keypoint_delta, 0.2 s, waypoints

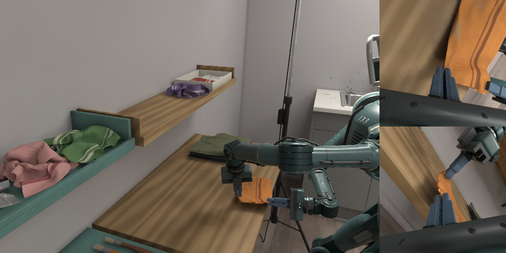R 314 672 1043, -95 7 29, 3 -94 35, 3. L 194 653 1070, 15 97 20, 99 -14 -7, 3. Base. Camera 1509, 0 33 94, 100 -1 0

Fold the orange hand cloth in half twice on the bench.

R502487507499495498500505500 L507486510497502497487502493 B500500500
